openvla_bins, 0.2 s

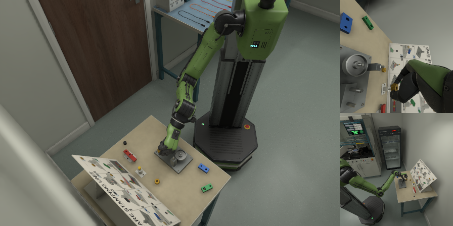R -41 167 1085, -64 50 59, 5 79 -62, 8, tips 15 29 124, 15 62 125, 7 44 64, -10 41 57. Camera 1075, -2 -61 -79

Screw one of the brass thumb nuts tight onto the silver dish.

160 123 130 128 115 114 0 128 128 128 128 128 128 128 128 127 128 128 128
